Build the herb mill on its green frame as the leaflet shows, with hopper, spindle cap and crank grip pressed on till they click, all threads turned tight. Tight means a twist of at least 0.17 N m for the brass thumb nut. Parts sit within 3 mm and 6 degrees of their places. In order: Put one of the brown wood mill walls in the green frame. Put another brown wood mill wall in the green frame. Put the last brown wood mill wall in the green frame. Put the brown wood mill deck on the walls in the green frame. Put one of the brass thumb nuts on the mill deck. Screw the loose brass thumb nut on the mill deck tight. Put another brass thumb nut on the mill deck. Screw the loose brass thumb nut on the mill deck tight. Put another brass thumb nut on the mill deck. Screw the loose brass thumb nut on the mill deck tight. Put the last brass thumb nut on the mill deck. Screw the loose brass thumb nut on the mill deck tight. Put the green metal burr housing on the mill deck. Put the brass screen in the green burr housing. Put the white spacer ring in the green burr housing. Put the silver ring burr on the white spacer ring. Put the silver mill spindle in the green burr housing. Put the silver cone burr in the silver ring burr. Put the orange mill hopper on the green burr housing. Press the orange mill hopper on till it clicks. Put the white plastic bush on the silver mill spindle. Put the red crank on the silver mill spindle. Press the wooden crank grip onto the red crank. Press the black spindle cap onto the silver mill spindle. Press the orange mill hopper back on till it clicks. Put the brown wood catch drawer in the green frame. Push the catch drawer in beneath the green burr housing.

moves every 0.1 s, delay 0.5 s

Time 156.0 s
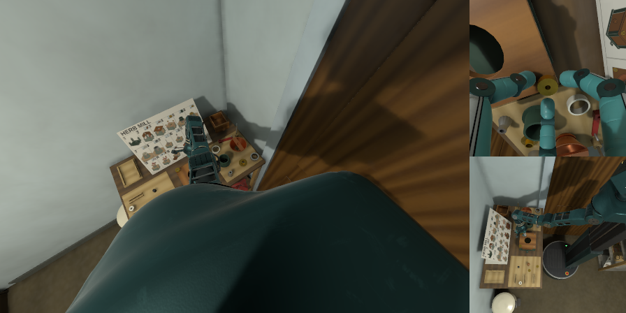C563 R447693347497600505507495600035t500474652i522513652m478513652e470613303

R499501500502442497500
R499500500502442497500
R499500499502442497500
R500500499502442497500
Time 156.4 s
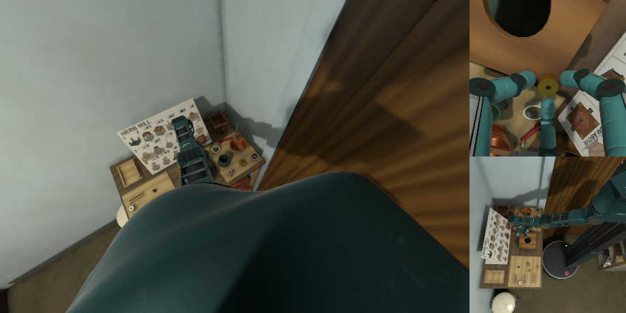C563 R447692347497600505432495573035t500474652i522513652m477513652e464613300

R501500499502442497500
R501500500502442497500
R500501499502442497500
R500501499502442498500
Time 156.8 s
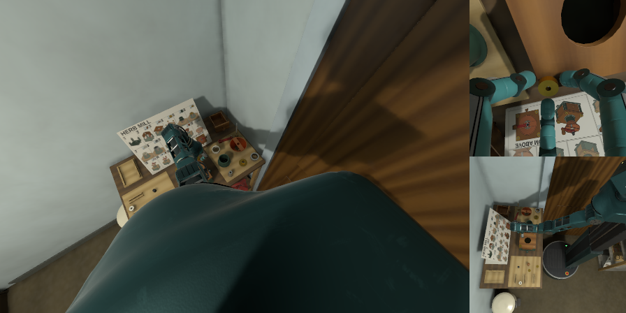C563 R447692347497600504400497500035t500474652i522513652m477513652e465624287

R500500500502443498500
R501500501502451498500
R500500500502461499500
R500500500501473500500
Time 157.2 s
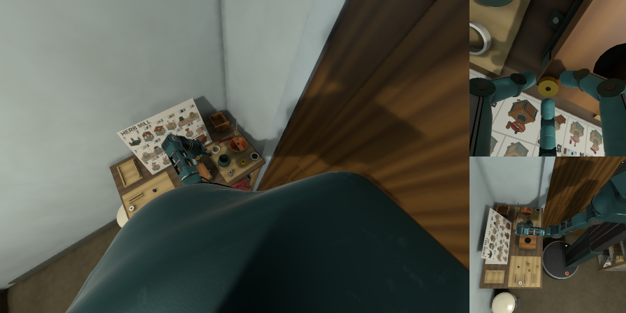C563 R447692347498600504432502427035t500474652i522513652m477513652e473632275

R500500500500483500500
R500500500500492500500
hold
R500500500
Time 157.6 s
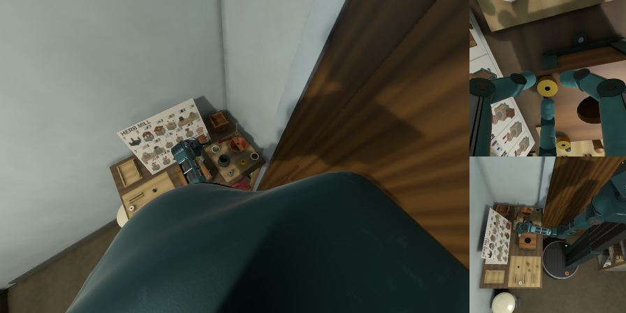C563 R447692347499600505493504400035t500474652i522513652m477513652e478636269

hold
Rt500502500i498499500m502499500
R500501500500501500500t500507500i496498500m507496500
R500502500500502500500t500509500i496498500m509495500
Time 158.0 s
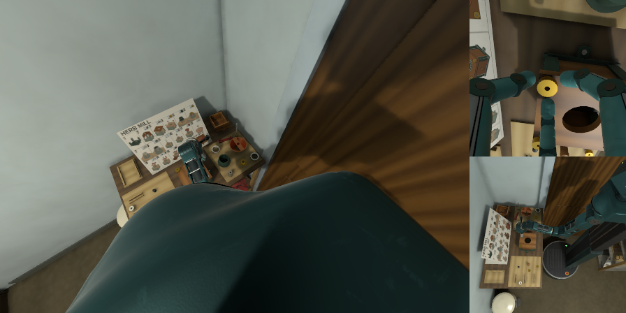C563 R447692347498600505521505402035t500474652i522513652m477513652e481636267

R500502500500503500500t500504500i496498500m504498500
R500501500500506500500t500499500i496498500m500500499
R501501500499513500500i496498500m500500499
R500500500499522501500t500510496i490494494m512493494
R500500500499535502500t500518492i481489488m522487488
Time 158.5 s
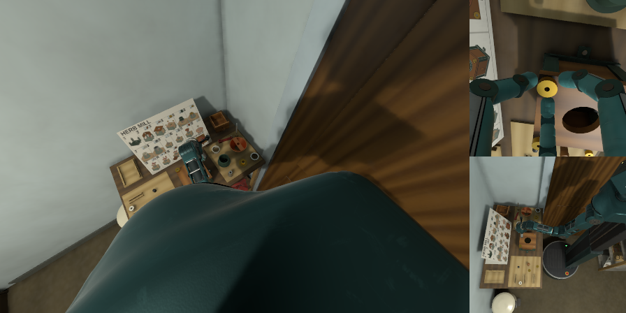C563 R447693347498600505520505402027t500479652i520511652m481511652e481636267

R499500500499547502500t500516493i483490489
R500499500499553502500t500518491i481489488m523487486
R500499500499555502500t500520490i478488486m525485484
R500499501499555502500t500522488i476486483m528484481
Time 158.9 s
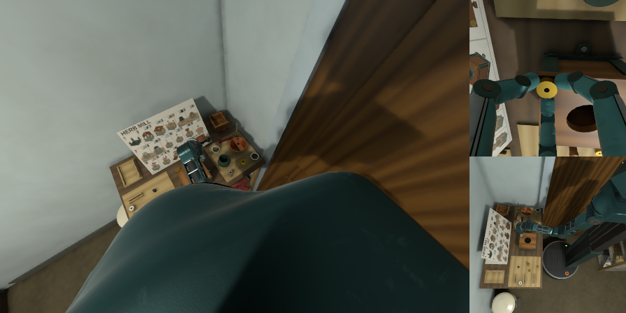C563 R447693347498600504507505400022t500480652i515509652m482510652e480636268

R500499501499555502500t500524486i473485480m531482478
R500499501499555503500
R500499501498555503500
R501499501498555503500t500523487
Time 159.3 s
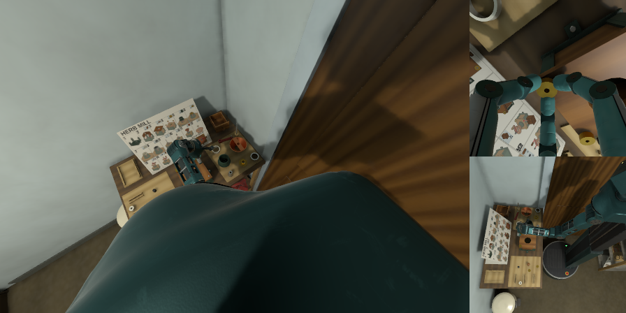C563 R447693347497600505437502422018t500482652i514508651m484509652e473632274

R501499501498556503500
R501499501498555503500
R501499501498555504500
R502499501499556504500
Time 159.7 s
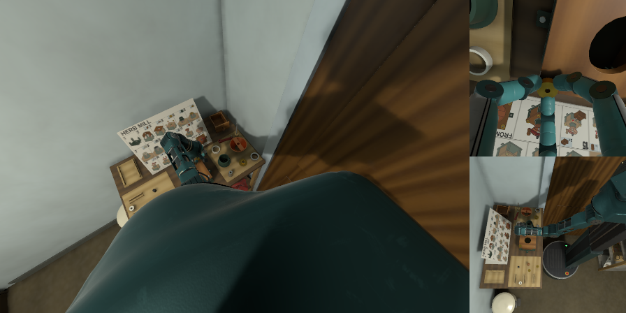C563 R447693347498600506402499479018t500483651i514508651m484509652e467627283

R502499501499556504500
R502499501499556504500
R502499501498555504500
R502499501499555504500m531484477
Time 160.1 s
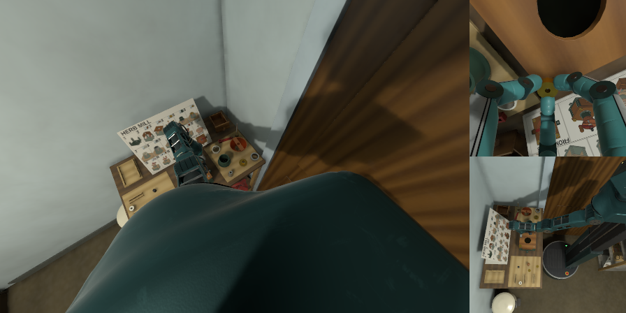C563 R447693347499600505415496553018t500483651i514508651m484509652e463616296

R502499501499556504500m531484478
R502499500500556504500m531484478
R502499500500556504500i472485480m531484478
R502499500500556504500i472485480m531484478
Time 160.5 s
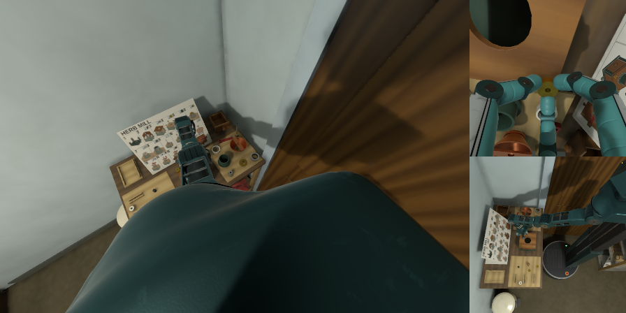C563 R447693346499600505477495597018t500483651i515508651m485509652e467610303

R502499500500556504500i472485480m531484478
R502499500500556504500i472485480m531484478
R502499499500556504500i472485480m531485478
R501499499501556504500i473485480m530485478
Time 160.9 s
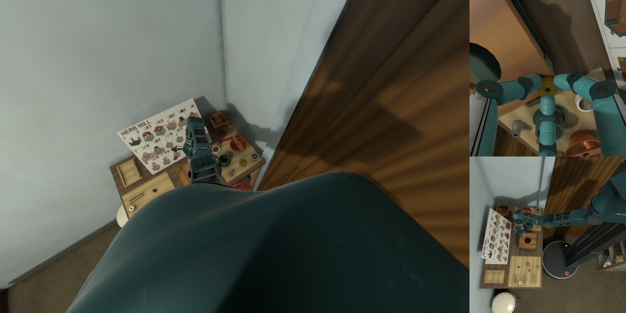C563 R447693346500600505560497580018t500483651i515508651m485509652e477621296

R501499499501556504500m530485478
R501499499501555503500m530485479
R501499499500554503500i473485481m530485479
R501499500501546503500m530485479
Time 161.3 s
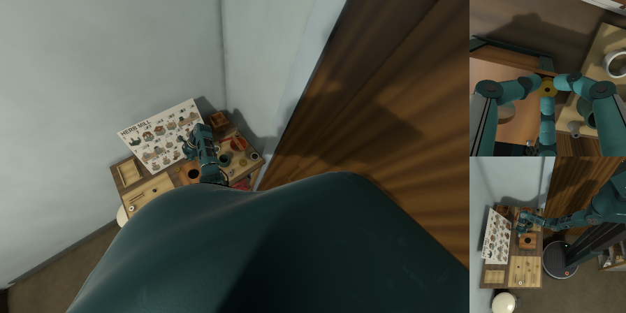C563 R447693347499600503597500525018t500483652i515508651m485509652e481628287

R501498500501534503500m530485478
R501498500502519501500i474485481m531485478
Rm531485478
Rm531485479
